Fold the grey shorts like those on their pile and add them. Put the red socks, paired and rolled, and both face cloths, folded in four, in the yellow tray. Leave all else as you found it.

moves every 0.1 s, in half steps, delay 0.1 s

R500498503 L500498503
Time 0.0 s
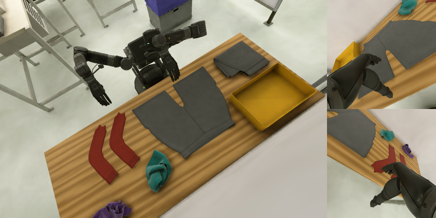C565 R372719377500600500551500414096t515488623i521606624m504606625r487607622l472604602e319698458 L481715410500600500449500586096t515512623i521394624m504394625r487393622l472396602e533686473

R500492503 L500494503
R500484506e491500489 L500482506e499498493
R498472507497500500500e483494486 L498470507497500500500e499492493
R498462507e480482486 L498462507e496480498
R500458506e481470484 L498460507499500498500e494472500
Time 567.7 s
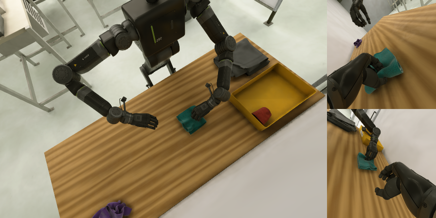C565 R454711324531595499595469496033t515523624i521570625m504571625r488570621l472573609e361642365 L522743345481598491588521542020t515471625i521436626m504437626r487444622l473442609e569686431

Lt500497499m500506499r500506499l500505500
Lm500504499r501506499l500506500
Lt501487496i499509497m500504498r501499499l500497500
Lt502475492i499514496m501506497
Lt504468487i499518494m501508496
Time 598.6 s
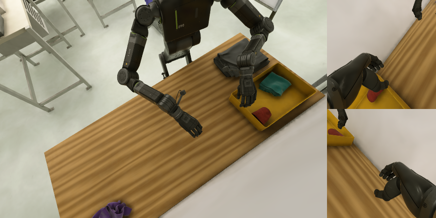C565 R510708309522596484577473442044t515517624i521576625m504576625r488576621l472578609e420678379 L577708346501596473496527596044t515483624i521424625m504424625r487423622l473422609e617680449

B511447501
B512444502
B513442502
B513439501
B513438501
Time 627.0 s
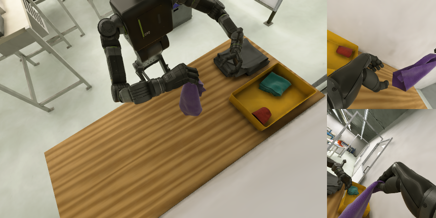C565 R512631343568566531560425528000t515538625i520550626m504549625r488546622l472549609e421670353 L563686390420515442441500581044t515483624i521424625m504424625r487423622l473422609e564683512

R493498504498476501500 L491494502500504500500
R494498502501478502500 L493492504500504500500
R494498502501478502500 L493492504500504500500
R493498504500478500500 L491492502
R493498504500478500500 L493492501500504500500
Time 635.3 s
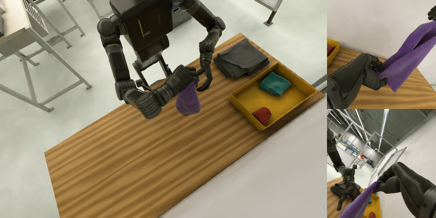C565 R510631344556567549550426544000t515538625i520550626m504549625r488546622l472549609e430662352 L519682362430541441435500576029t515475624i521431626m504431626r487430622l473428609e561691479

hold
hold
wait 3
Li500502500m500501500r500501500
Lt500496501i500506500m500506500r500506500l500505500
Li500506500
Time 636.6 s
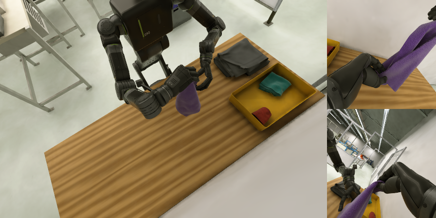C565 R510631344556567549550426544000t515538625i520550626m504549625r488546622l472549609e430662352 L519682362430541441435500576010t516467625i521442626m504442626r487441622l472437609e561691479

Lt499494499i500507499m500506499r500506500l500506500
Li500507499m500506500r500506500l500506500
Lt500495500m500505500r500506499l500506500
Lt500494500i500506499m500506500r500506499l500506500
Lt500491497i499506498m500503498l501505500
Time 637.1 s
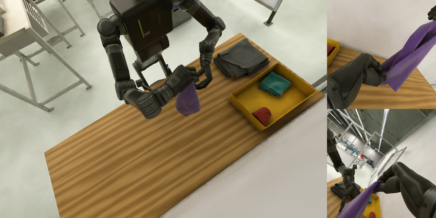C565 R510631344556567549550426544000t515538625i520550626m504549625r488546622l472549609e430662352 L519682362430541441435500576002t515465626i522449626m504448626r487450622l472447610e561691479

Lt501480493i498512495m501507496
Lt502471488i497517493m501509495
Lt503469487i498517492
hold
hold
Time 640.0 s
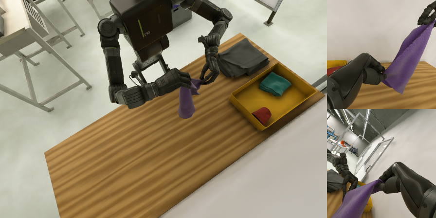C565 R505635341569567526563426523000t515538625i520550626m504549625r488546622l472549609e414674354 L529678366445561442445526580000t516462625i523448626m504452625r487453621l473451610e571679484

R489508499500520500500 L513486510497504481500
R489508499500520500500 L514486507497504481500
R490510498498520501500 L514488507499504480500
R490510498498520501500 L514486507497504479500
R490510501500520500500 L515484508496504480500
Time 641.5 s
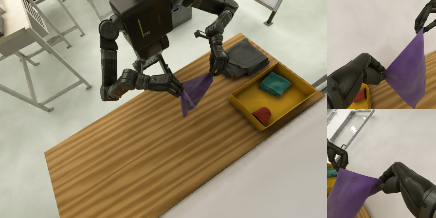C565 R499647338570569483567428483000t515538625i520550626m504549625r488546622l472549609e396686363 L542668371484576437468556576000t517461625i523448626m504453625r487453621l473451610e576669487

R495516504500518500500 L507482505497494481500
R497514503498520501500 L507482505496496483500
R498516504500520503500 L507484505496496483500
R498516504501520502500 L508482503496496483500
R500516506501518502500 L506482500496496483500
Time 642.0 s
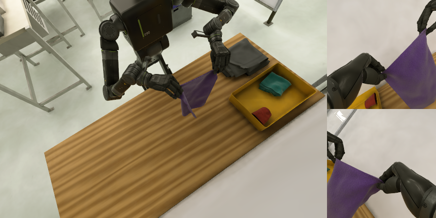C565 R498652338565570471563428471000t515538625i520550626m504549625r488546622l472549609e398692368 L545663371499575434475564573000t517461625i523448626m504453625r487453621l473451610e577668486

R498516504498518501500 L504482502496494483500
R498516504498520501500 L504482502497496484500
R500516506500520500500 L504482502497496484500
R501518507501520502500 L504482502496496483500
R501516507501518502500 L503482500496496483500e502492490
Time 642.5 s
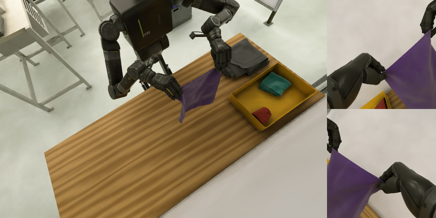C565 R498656339559570461558429461000t515538625i520550626m504549625r488546622l472549609e403698374 L547659371512572432481569570000t517461625i523448626m504453625r487453621l473451610e577667484

R501508504500512500500
R498502501 L498494501499498496500
hold
L497498500500500500500
hold
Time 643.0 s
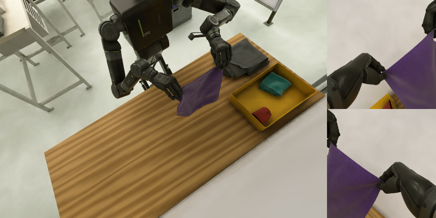C565 R498658339557570458556429458000t515538625i520550626m504549625r488546622l472549609e405700376 L547658371517571431484571569000t517461625i523448626m504453625r487453621l473451610e577667483

L498498501
hold
hold
hold
hold
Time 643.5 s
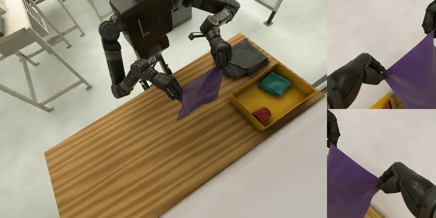C565 R498658339557570458556429458000t515538625i520550626m504549625r488546622l472549609e405700376 L547658371517571431483571569000t517461625i523448626m504453625r487453621l473451610e577667483

hold
hold
hold
hold
hold
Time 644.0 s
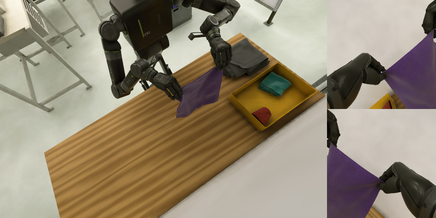C565 R498658339557570458556429458000t515538625i520550626m504550625r488546622l472549609e405700376 L547658371517571431483571569000t517461625i523448626m504453625r487453621l473451610e577667483

hold
hold
hold
hold
hold
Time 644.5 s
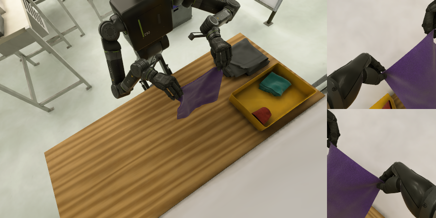C565 R498658339557570458556429458000t515538625i520550626m504550625r488546622l472549609e405700376 L547658371517571431483571569000t517461625i523448626m504453625r487453621l473451610e577667483

hold
hold
hold
hold
hold
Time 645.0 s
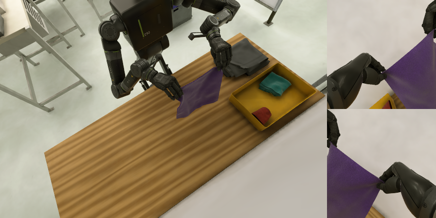C565 R498658339557570458556429458000t515538625i520550626m504550625r488546622l472549609e405700376 L547658371517571431483571569000t517461625i523448626m504453625r487453621l473451610e577667483

hold
hold
hold
hold
hold
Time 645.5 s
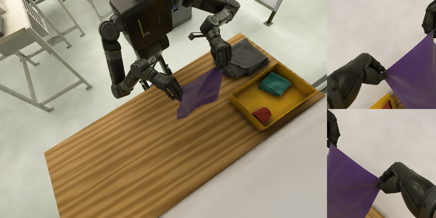C565 R498658339557570458556429458000t515538625i520550626m504550625r488546622l472549609e405700376 L547658371517571431483571569000t517461625i523448626m504453625r487453621l473451610e577667483

hold
hold
hold
hold
hold
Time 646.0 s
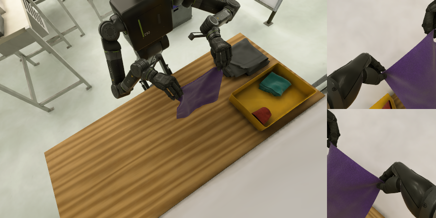C565 R498658339557570458556429458000t515538625i520550626m504550625r488546622l472549609e405700376 L547658371517571431483571569000t517461625i523448626m504453625r487453621l473451610e577667483

hold
hold
hold
hold
R494506505501500502500 L497504508503500500500
R489514509503500503500 L495508512
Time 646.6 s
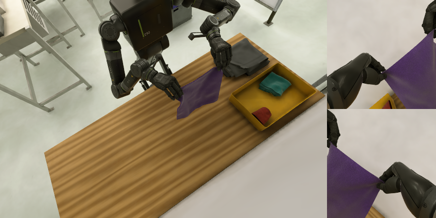C565 R498659339556571458557430457000t515538625i520550626m504550625r488546622l472549609e405700376 L547659372517572432483570570000t517461625i523448626m504453625r487453621l473451610e577666484

R485516510503500503500 L493510516504500502500
R485516510503500503500 L493510516504500502500
R485518510502500506500 L495510515506500500500
R485518510502500506500 L495510515
R486516512503500503500 L495510515504500502500
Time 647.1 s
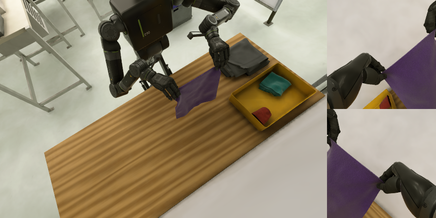C565 R494664342554574460560433456000t515538625i520550626m504549625r488546622l472549609e400701379 L546662376516574435483567572000t517461625i523448626m504453625r487453621l473451610e578666487

R487516509503500503500 L496510517504500502500
R487518509504500505500 L496510517506500500500
R487516509 L495510515
R490508506501500502500 L498506510503500500500
R493502501
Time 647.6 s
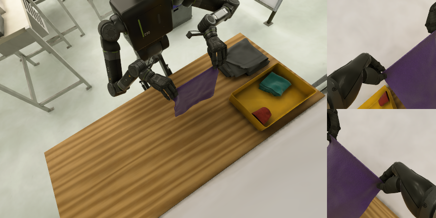C565 R492668345552576462561435455000t515538625i520551626m504549625r488546622l472549609e397703382 L544665379515576437482565574000t517461625i523448626m504453625r487453621l473451610e578666489

hold
hold
hold
hold
hold
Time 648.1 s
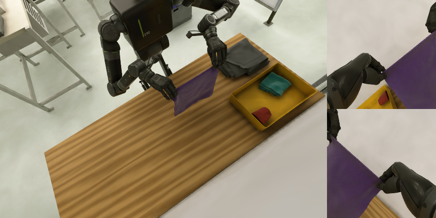C565 R492668345552576462561436455000t515538625i520551626m504549625r488546622l472549609e397703382 L544665379515577437482564574000t517461625i523448626m504453625r487453621l473451610e578666489

hold
hold
hold
hold
hold
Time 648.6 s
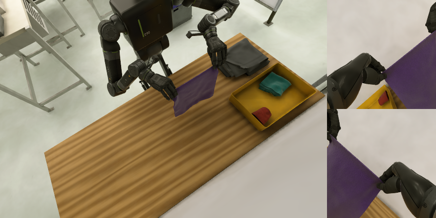C565 R492668345552576462561436455000t515538625i520551626m504549625r488546622l472549609e397703382 L544665379515577437482564574000t517461625i523448626m504453625r487453621l473451610e578666489

hold
hold
hold
hold
hold
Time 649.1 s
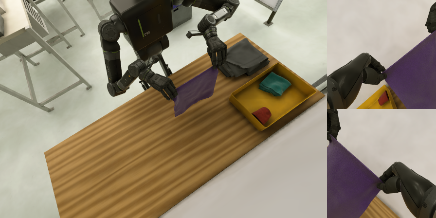C565 R492668345552576462561436455000t515538625i520551626m504549625r488546622l472549609e397703382 L544665379515577437482564574000t517461625i523448626m504453625r487453621l473451610e578666489

hold
hold
hold
hold
hold
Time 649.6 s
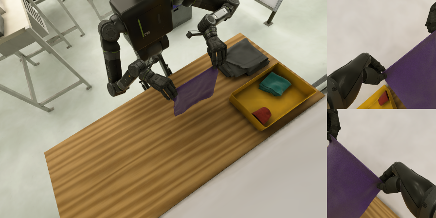C565 R492668345552576462561436455000t515538625i520551626m504549625r488546622l472549609e397703382 L544665379515577437482564574000t517461625i523448626m504453625r487453621l473451610e578666489

hold
hold
hold
hold
hold
hold
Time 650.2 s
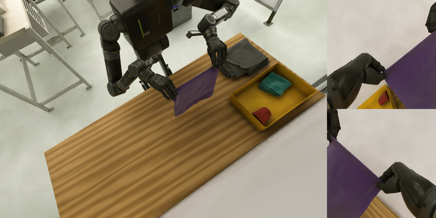C565 R492668345552576462561436455000t515538625i520551626m504549625r488546622l472549609e397703382 L544665379515577437482564574000t517461625i523448626m504453625r487453621l473451610e578666489

hold
hold
hold
R496514501501500502500 L500514503503500500500
R495528504503500503500 L497528505
R497536503504500505500 L498536504506500500500
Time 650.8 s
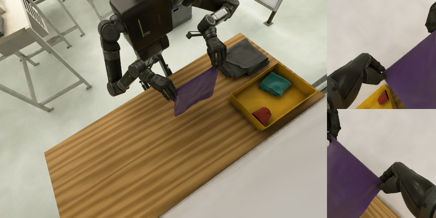C565 R491672345551578463562437454000t515538625i520551626m504549625r488546622l472549609e395704383 L544669380514578439482563576000t517461625i523448626m504453625r487453621l473451610e577667490

R500536497504500505500 L500536500506500500500
R504534489 L505534490504500502500
R510530481503500503500 L511530482504500502500
R513526476 L516526479
R515524474501500504500 L519524476503498500500e499502490
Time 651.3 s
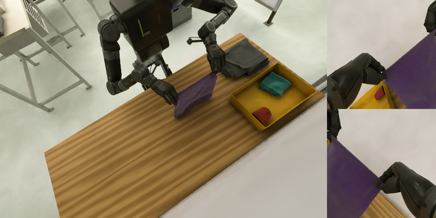C565 R494681342548580465564440452000t515538625i520551626m504549625r488546622l472549609e394705386 L546678376513580442481560578000t517461625i523448626m504453625r487453621l473451610e576671490

R515524474501500504500 L518524474504498499500
R513522476503500503500 L516524476503500500500
R513524476 L516524479503500500500
R513524476501500502500 L516524479503500500500
R513526476 L517524477503500500500
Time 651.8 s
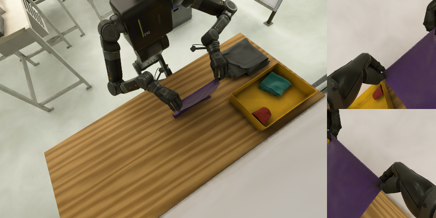C565 R498688336546582466566443451000t515538625i520551626m504549625r488546622l472549609e397704384 L550684371513582444481557580000t517461625i523448626m504453625r487453621l473451610e575672486

R513524476501500502500 L517524477503500500500
R515524474503500503500 L516524476503500500500
R515522474 L516524476503500500500
R513522476501500502500 L519522476503500500500
R513522476501500502500 L517522477503500500500
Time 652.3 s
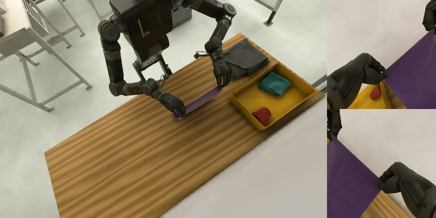C565 R502695329544584468567445450000t515538625i520551626m504549625r488546622l472549609e400704383 L554692364513584447481555581000t517461625i523448626m504453625r487453621l473451610e574674482

R515524474500500503500 L516522476503500500500
R513524476501500504500 L517522477
R513522476 L517522477503500500500
R513522476501500502500 L517524477
R513524476501500502500 L517524477503500500500
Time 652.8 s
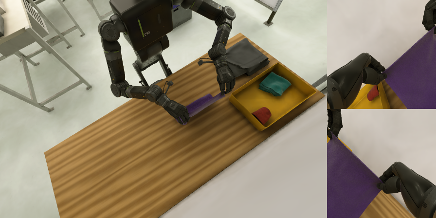C565 R506701323542585469569448449000t515538625i520551626m504549625r488546622l472549609e403703381 L558699357512585449481553583000t517461625i523448626m504453624r487453621l473451610e572676477

R513524476501500502500 L516524479503498500500
R513524476503500503500 L516522479503498500500e497498479
R513522476 L517522477503500500500
R513522476501502502500 L517522477503500500500
R515524477501500502500 L517524477503500500500
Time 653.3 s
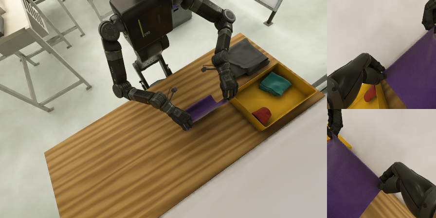C565 R510709316540587471569450448000t515538625i520550626m504549625r488546622l472549609e408701378 L563706351511587451480550584000t517461625i523448626m504453624r487453621l473451610e571676472

R515524477501500504500 L517524477503500500500
R513522476 L517522477503500500500
R512524477501500502500 L516522479503500500500
R513522478501500502500 L514520480
R507512486 L510512487502500499500
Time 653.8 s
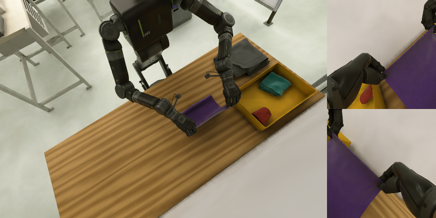C565 R515716310538588472571453447000t515538625i520550626m504549625r488546622l472549609e413699376 L567713345510588454480548586000t517461625i523448626m504453624r487453621l473451610e569677466

hold
R497496500500500500500
hold
hold
R499498498 L503498500
